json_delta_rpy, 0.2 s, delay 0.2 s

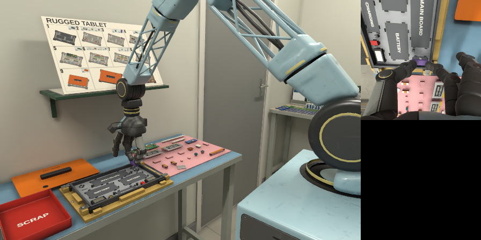R 745 33 68, 1 0 -100, 100 -8 1, 20, tips 0 -22 176, 30 94 176, 0 21 178, -30 95 177. Base. Camera -9 570 461, 66 -71 -25, -73 -68 0

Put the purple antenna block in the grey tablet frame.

{"arm": {"position": {"x": 0.9, "y": -0.8, "z": -7.6}, "grip": 0.03}}
